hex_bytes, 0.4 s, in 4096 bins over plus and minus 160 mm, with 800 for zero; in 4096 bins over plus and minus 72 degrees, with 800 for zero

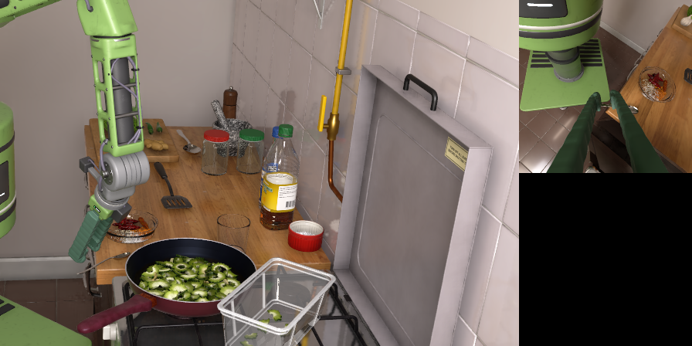R -312 849 1594, -32 81 49, 55 -26 80, 24. Camera 906, 3 37 93, 100 -9 0

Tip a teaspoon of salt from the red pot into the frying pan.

7FA74F84B569883A8DD41
